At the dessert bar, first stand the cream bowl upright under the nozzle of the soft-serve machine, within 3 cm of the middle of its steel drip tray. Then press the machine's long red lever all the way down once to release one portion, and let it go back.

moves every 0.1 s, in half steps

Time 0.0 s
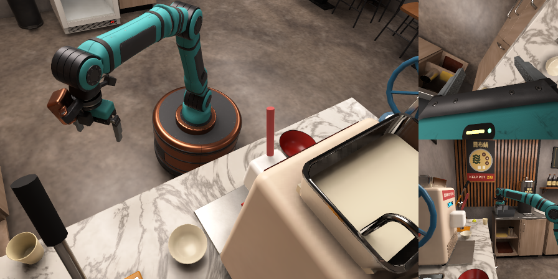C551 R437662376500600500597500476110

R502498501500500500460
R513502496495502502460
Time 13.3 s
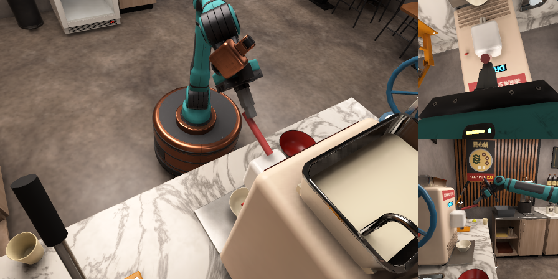C551 R540621365541561432586500552000

hold
hold
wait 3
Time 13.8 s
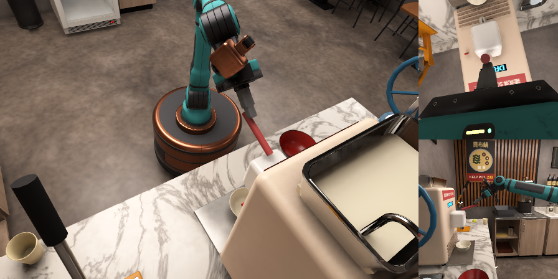C551 R540621365541560432586500552000

hold
hold
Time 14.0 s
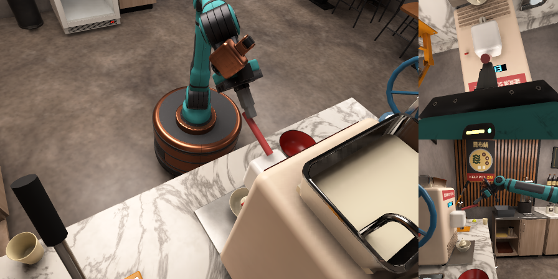C551 R540621365541560432586500552000

hold
hold
R499494502
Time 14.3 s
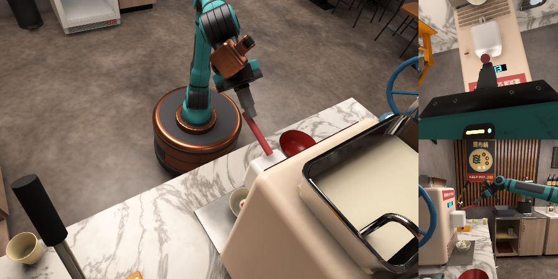C551 R540621365541560432586500552000

R502482496505500503500
R510462485509500505500
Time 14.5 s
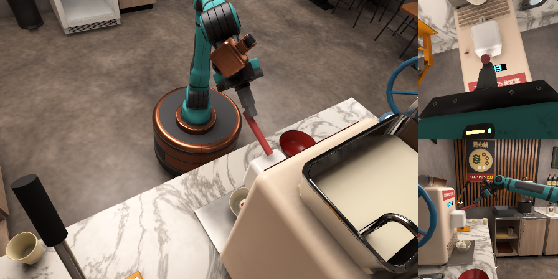C551 R540620365541561432586500552000

R516448474511500508500
R522444462511500508500
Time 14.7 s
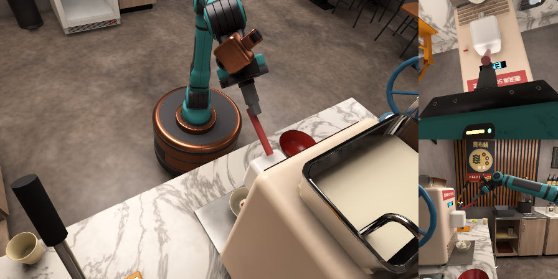C551 R542615362539565435586500552000

R528444454511500508500
R531446449512500506500
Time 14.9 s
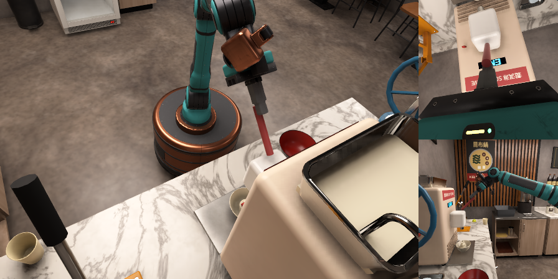C551 R544611359538567436586500552000

R531450449512500506500
R527454457
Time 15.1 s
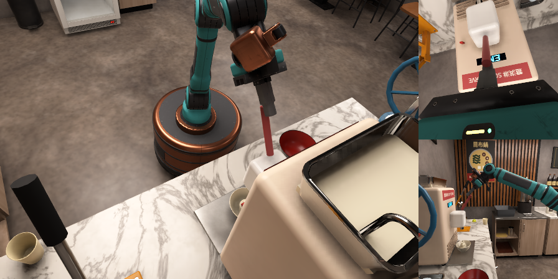C551 R547606353537571440586500552000

R520460470
R510470485
